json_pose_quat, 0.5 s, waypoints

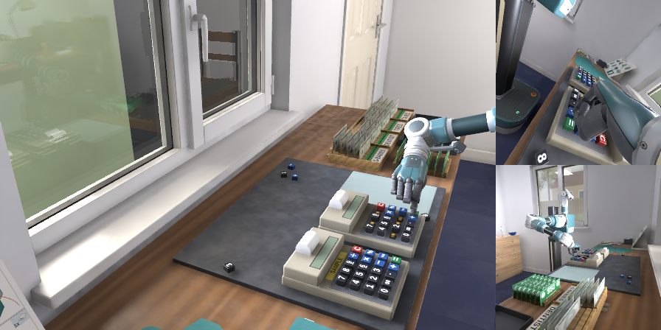R 327 -382 828, -8 33 -94, 4 94 33, 0, tips 21 44 80, 17 48 124, 6 44 74, -10 40 66, -22 38 60. Base. Camera 225 684 1413, 43 -80 -42, -88 -47 -1
{"arm": {"position": [0.327, -0.382, 0.828], "rotation": [0.042, -0.011, -0.985, -0.169], "gripper": 0.000, "thumb": [0.021, 0.044, 0.080], "index": [0.017, 0.048, 0.124], "middle": [0.006, 0.044, 0.074], "ring": [-0.010, 0.040, 0.066], "little": [-0.022, 0.038, 0.060]}, "base": [0.000, 0.000, 0.000]}

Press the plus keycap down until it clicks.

{"arm": {"position": [0.324, -0.382, 0.808], "rotation": [0.040, -0.009, -0.986, -0.162], "thumb": [0.022, 0.045, 0.081], "index": [0.017, 0.046, 0.124], "middle": [0.006, 0.043, 0.074]}, "base": [0.000, 0.000, -0.001]}
